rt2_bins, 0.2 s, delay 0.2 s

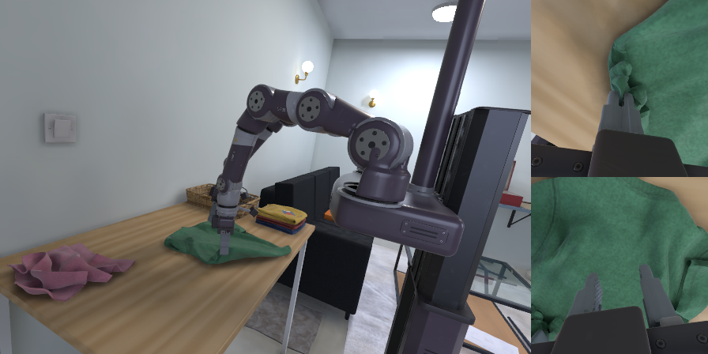R 585 -45 91, 22 6 -97, 27 -96 0, 45. L 452 80 48, -6 3 -100, 50 -86 -6, 4. Base. Camera 70 759 463, 37 -91 -19, -91 -40 14

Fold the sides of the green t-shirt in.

0 135 137 106 128 128 128 133 128 128 128 128 128 128 245 128 128 128
